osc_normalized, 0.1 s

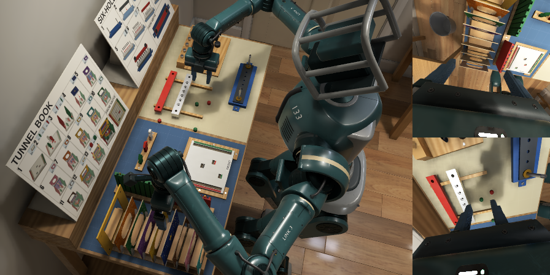R 449 -190 921, -1 1 -100, -100 2 1, 41. L 384 372 1084, -1 0 -100, 0 -100 0, 110. Base. Camera 223 770 2067, 11 -53 -84, -97 -26 4

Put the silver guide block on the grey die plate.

[0.110, 0.021, -0.041, 0.000, 0.000, 0.000, 0.25, 0.000, 0.000, 0.000, 0.000, 0.000, 0.000, -1.00, 0.000, 0.000, 0.000]
